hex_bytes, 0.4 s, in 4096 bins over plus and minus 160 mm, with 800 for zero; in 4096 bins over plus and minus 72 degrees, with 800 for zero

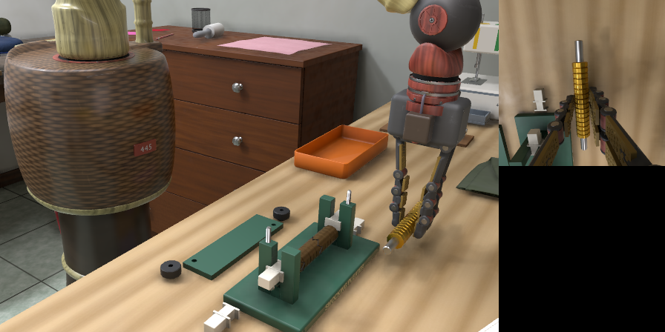R 238 333 624, -1 100 1, 81 1 -59, 23. Camera 383, 0 38 93, 100 -1 0

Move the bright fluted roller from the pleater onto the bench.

80A7F59227FF7F3800B27
